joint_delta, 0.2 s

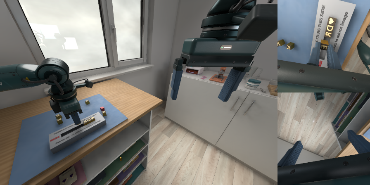R joints 147 36 -105 106 -42 98 -114, 327 -132 243, 0 0 -100, 0 100 0, 110. L joints 126 62 -109 123 -79 94 14, 385 276 81, 13 12 -98, -68 -71 -18, 17. Torso joints 293. Base. Camera 120 5 358, 88 5 -48, 6 -100 0

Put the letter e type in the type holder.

L486498495508487487509492 B500500500
